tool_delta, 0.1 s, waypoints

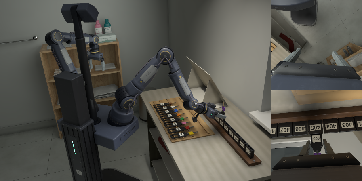R 447 847 1376, 86 49 18, -21 0 98, 44. L -346 683 1899, 0 100 0, -84 0 54, 110. Base. Camera 955, -3 43 90, 100 8 0

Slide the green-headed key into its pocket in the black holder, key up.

R505502484501501501500 L500501500500500500500 B500500500
